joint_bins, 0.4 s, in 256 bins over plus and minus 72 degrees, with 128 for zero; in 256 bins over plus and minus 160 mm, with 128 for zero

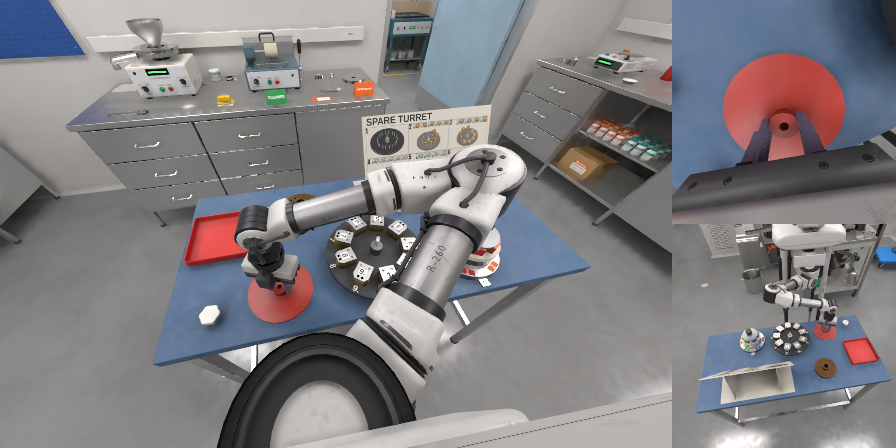R joints 53 106 -95 143 -83 74 107, 521 89 19, -1 0 -100, -33 -94 0, 35. Torso joints 610. Base. Head -9 49. Camera 247 -12 549, 65 -10 -75, -15 -99 0

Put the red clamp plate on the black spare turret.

129 129 131 128 131 129 127 60 128 128 128 128 128 128
